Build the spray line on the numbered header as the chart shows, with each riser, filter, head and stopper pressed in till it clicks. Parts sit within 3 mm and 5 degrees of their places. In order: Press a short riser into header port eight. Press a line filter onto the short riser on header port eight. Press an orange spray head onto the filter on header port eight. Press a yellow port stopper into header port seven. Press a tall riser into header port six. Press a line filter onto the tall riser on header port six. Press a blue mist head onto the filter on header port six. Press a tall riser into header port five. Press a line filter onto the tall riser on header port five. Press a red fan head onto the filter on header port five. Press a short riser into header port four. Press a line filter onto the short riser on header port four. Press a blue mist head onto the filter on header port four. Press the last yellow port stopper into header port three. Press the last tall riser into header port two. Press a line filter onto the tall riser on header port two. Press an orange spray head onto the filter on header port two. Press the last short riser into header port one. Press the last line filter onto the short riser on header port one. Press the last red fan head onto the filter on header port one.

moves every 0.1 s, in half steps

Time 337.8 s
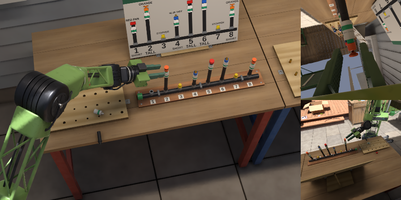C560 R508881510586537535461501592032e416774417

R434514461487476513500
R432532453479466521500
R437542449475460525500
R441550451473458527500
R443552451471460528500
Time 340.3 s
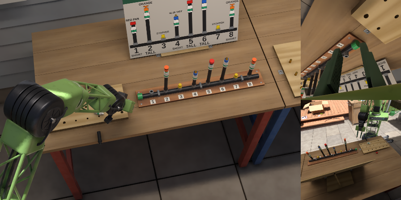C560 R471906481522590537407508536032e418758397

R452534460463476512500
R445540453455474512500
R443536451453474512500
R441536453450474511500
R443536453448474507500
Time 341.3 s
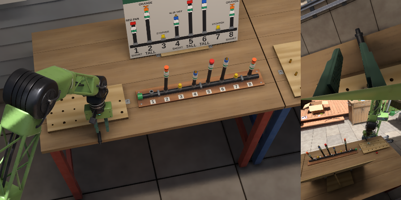C560 R442923457508591460401502486032e408773419

R475514481476490501500
R487508489486494501500
R496502496
hold
hold
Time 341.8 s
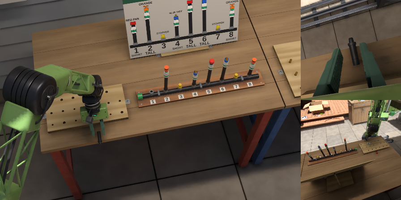C560 R439925454510586450402500481032e406777423

R500518500500500502493
R498536498
R500544500
R500540500
R500530500
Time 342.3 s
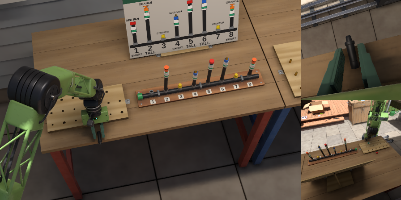C560 R439934454509586450402499481025e408782427

R500516500
hold
R500502500
R500502500502500500475
hold
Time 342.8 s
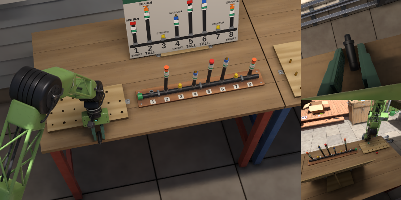C560 R439936454509586450402500481022e409784428

R500500500500500500500
hold
R500498500
R500488500
R500474500
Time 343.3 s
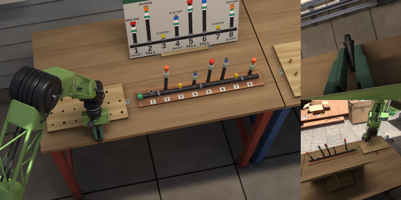C560 R439935454509586450402500481014e408783428

R500452500
R500440500
R500458500
R500486500
hold
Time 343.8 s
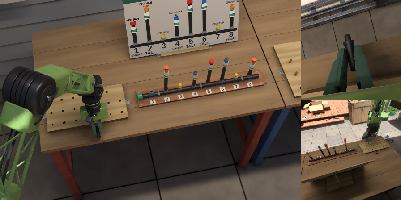C560 R439924454509586450402500481014e406776423

hold
R515498515512504497500
R530494533526508495500
R546488546538512492500
R557486559546516490500
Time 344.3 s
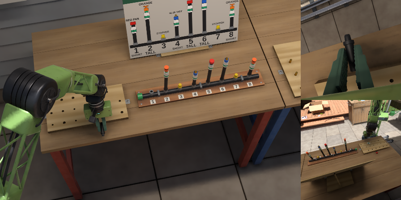C560 R445923460510593465401506488014e409772419

R562484567551516487500
R564482569553516487500
R566478569554518489500
R568478569554518489500
R568478569556516489500
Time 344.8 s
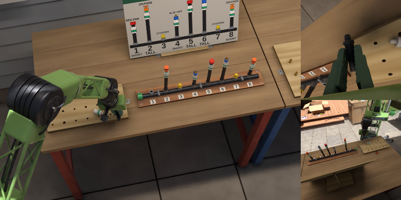C560 R462918479518598509402517510014e415766409

R568476569556516489500
R570474568556518489500
R570474568556518491500
R570474566556516491500
R569474564554514493500
